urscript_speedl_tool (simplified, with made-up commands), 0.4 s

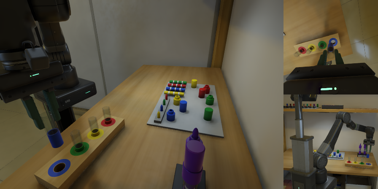R -219 187 282, 1 100 1, -58 1 -81, 25. Base. Camera 370, -2 44 90, 100 5 0

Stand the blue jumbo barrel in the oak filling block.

speedl(in_tool([-0.009, 0.036, 0.108, 0.00, 0.00, 0.00]), a=5)
rq_move(208)
set_base([0.000, 0.000, 0.000])
